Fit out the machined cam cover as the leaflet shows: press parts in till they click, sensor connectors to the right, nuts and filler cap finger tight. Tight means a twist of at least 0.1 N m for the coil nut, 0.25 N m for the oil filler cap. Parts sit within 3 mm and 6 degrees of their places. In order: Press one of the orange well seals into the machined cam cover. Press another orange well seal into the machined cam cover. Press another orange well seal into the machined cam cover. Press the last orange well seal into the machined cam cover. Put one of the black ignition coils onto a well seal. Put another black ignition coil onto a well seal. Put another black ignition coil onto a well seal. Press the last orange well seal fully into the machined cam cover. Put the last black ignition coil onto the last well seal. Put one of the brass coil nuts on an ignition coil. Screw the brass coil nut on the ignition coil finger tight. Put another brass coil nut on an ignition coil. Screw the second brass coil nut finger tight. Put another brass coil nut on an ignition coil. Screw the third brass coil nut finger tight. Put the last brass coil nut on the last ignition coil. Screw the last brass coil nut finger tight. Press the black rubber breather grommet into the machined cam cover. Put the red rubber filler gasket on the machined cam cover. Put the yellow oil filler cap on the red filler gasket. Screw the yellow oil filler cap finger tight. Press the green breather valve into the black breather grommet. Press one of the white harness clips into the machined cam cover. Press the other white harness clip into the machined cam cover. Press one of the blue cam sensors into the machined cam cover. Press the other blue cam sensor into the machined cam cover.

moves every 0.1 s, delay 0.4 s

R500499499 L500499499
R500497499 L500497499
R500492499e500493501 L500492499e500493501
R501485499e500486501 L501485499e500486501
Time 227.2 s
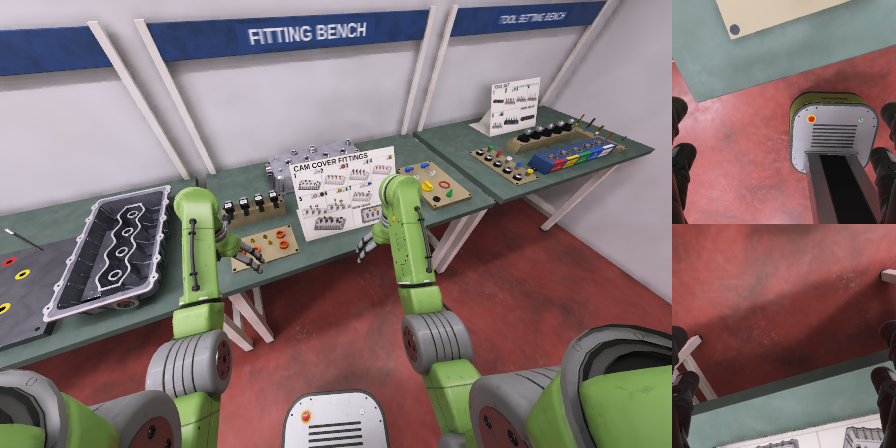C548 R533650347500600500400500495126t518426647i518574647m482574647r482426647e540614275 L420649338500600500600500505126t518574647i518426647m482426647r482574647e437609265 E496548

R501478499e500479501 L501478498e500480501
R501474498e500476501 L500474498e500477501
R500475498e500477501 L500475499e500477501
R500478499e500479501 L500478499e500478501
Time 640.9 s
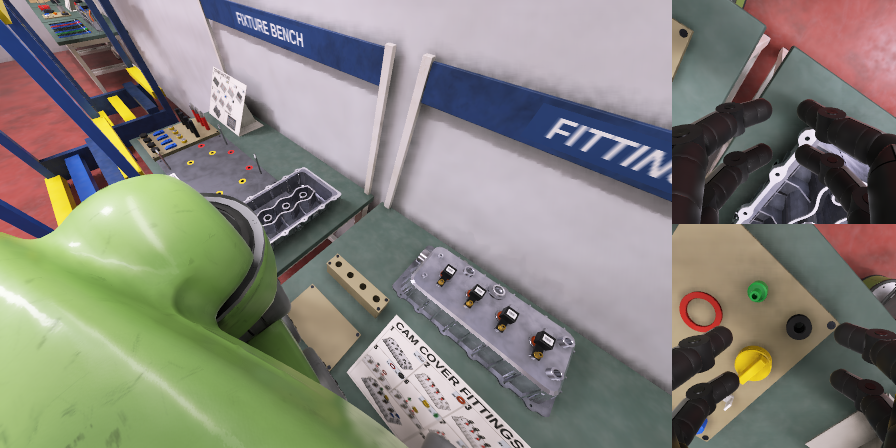C553 R615673140500600500400500503068t518458644i518542644m482542644r482458644e560614190 L418662329500600500403500525016t518516647i518484647m482484647r482517647e465619269 E538553

hold
hold
hold
hold
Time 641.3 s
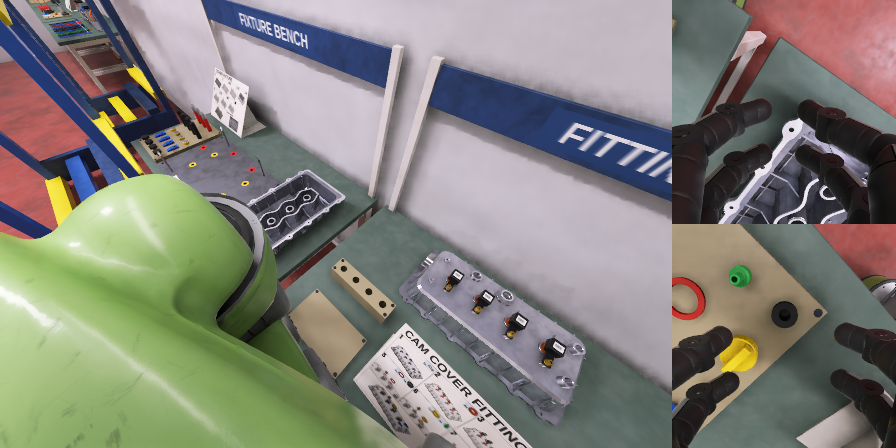C553 R615673140500600500400500503068t518458644i518542644m482542644r482458644e559614191 L418662329500600500403500525016t518516647i518484647m482484647r482517647e464619270 E538553

E497500
E481499
E454499
E422498
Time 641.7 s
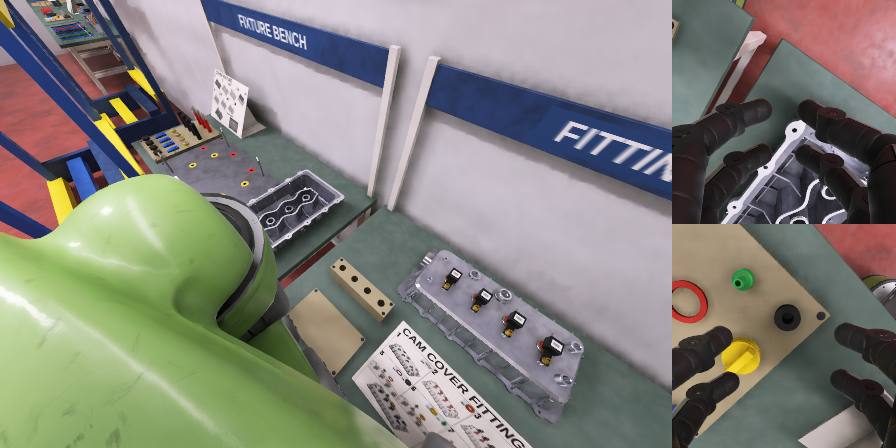C553 R614673141500600500400500503068t518458644i518542644m482542644r482458644e557614193 L417662330500600500403500525016t518516647i518484647m482484647r482517647e462619271 E538553

E391498
E367497
E353497
E349497
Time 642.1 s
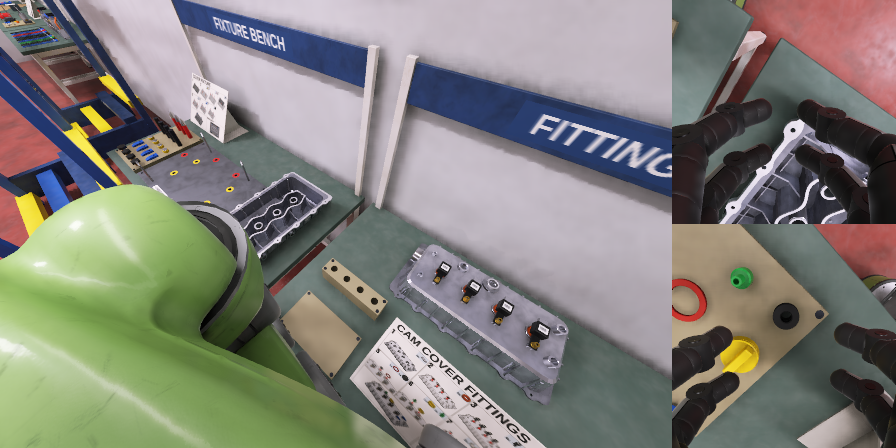C552 R624673155500600500400500491068t518458644i518542644m482542644r482458644e561614200 L406662320500600500401500514016t518516647i518484647m482484647r482517647e458619267 E531553

E355498
E371498
E397498
E430499
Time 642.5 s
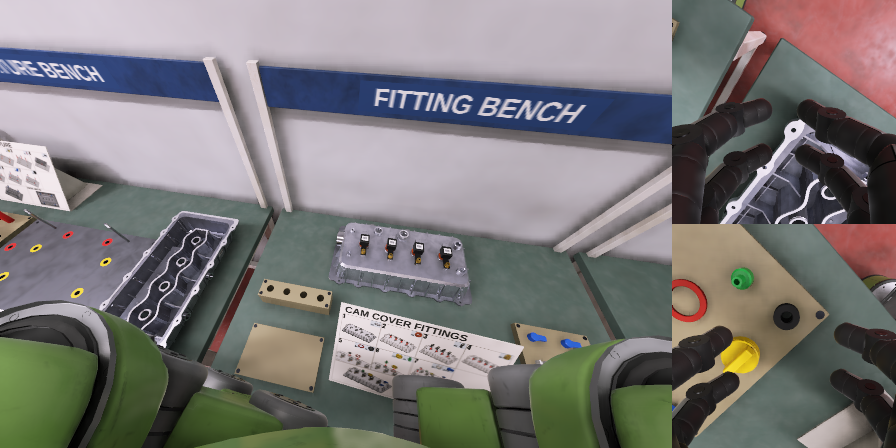C552 R643674237500600500421500439068t518458644i518542644m482542644r482458644e567615241 L371662258500600500409500458016t518516647i518484647m482484647r482517647e443619241 E498552

hold
hold
hold
hold
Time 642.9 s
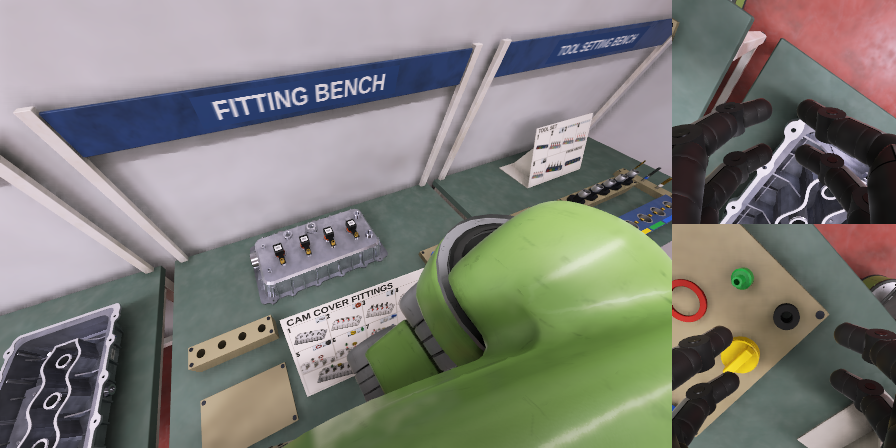C551 R617674314500600500464500407068t518458644i518542644m482542644r482458644e550615277 L374662190500600500445500417016t518516647i518484647m482484647r482517647e444619213 E467552

hold
hold
hold
R497505499
R495511499
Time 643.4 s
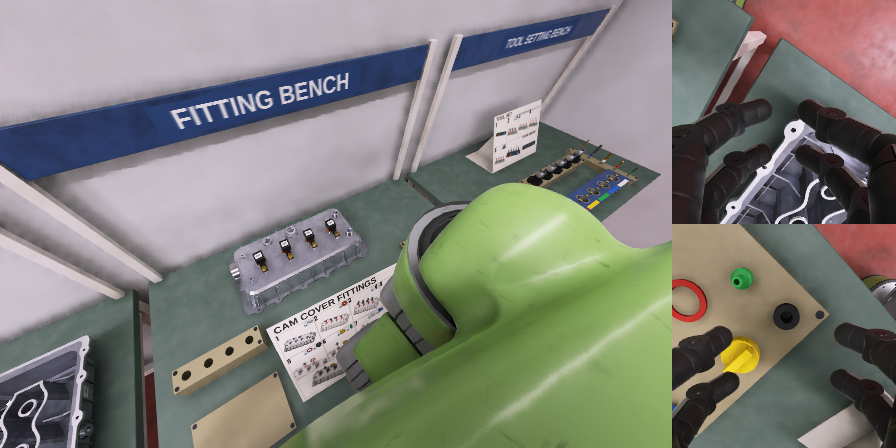C551 R609674324500600500473500404068t518458644i518542644m482542644r482458644e545615282 L378662179500600500452500412016t518516647i518484647m482484647r482517647e446619209 E462552

R494513499
R494511499500499500500
R496506500
hold
hold
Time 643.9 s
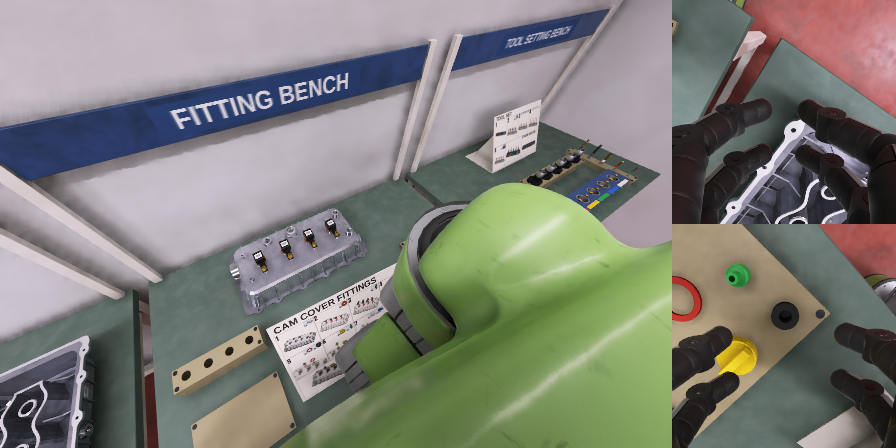C551 R608677324500600500473500404068t518458644i518542644m482542644r482458644e545616281 L378662179500600500452500412016t518516647i518484647m482484647r482517647e446619209 E462552

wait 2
R501508499t500502497i500498496m500498496r500503496
R502517499t500507492i500492489m500492489r500508489
R502525499t500512487i500488487m500488487r500512487
R502530499501501499500t500510490i500489491m500489491r500511491
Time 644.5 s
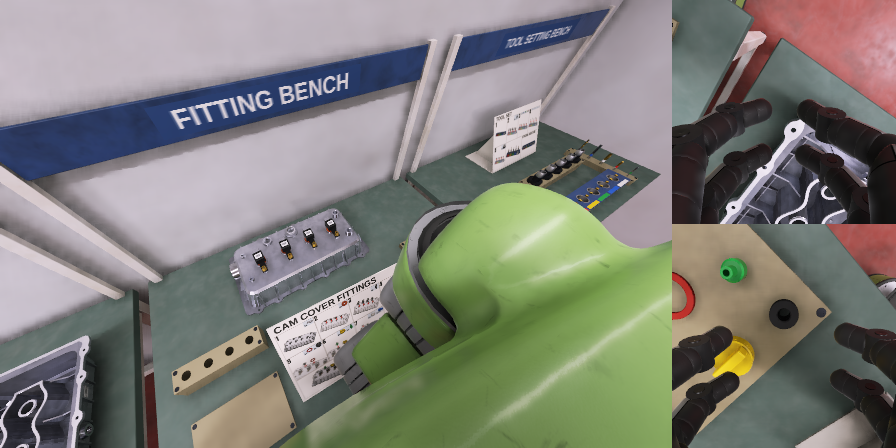C551 R607679324500600500474500404068t518458644i518542644m482542644r482458644e543617281 L378662179500600500452500412016t518516647i518484647m482484647r482517647e446619209 E462552

R502527499t500506495i500490496m500490496r500510496
R502519499i500494499m500494499r500506499e500513500 Le500499500
R500509499t500503500i500496500m500496500r500504500e500510500 Le500498500
Rt500505500i500498500m500498500
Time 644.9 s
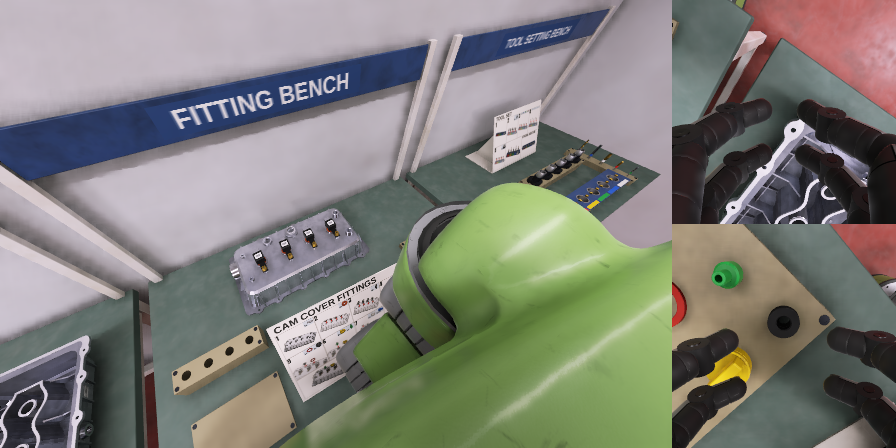C551 R607686324499600500474500404051t518466636i518533635m482533635r482467634e544620281 L378662179500600500452500412016t518516647i518484647m482484647r482517647e446619209 E462552

hold
hold
hold
R500507500e501496501
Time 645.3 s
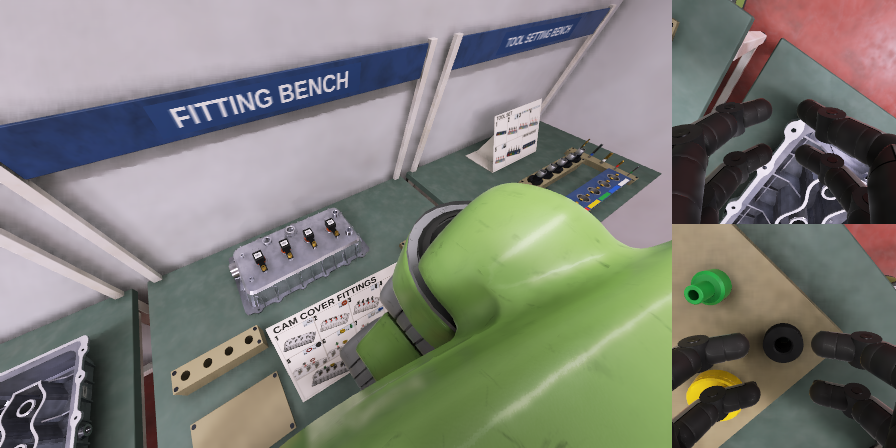C551 R608694324500600500473500404036t518472631i518524631m482524631r482476631e544624281 L378661179500600500452500412016t518516647i518484647m482484647r482517647e446618209 E462552

R500514500
R500516500
R499517499
R499514499
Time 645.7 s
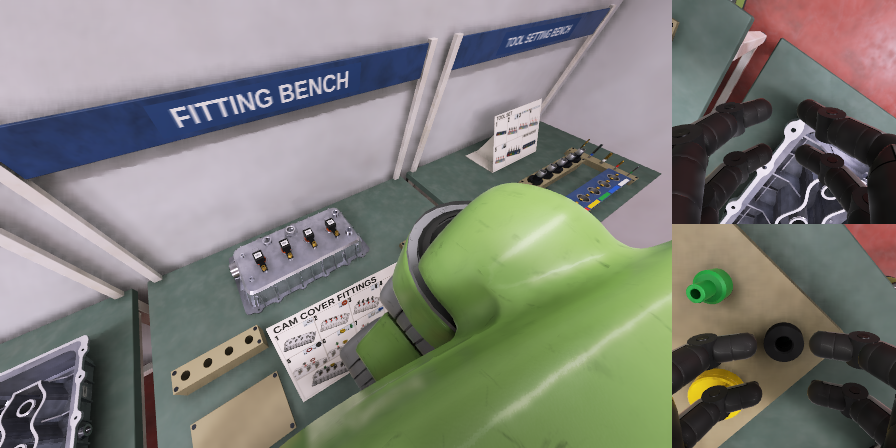C551 R608694324500600500473501404031t518477631i518523631m482523631r482477631e544624281 L378661179500600500452500412016t518516647i518484647m482484647r482517647e446618209 E462552

R500509500
R500504500
hold
hold
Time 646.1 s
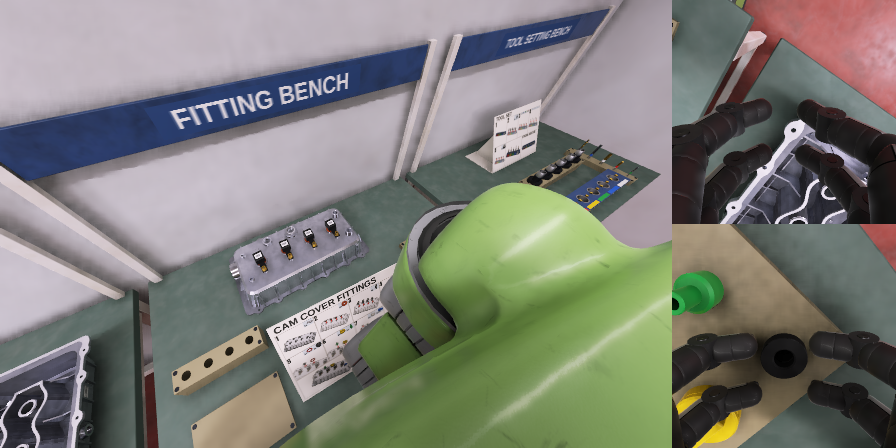C551 R608702324500600500473500404031t518477631i518523631m482523631r482477631e545626281 L378662179500600500452500412016t518516647i518484647m482484647r482517647e446619209 E462552

Rt500501500i500497500m500497500r500503500
Rt500503500i500495500m500495500r500505500
Rt500504500i500495500m500495500r500505500
Rt500504500i500495500m500495500r500505500
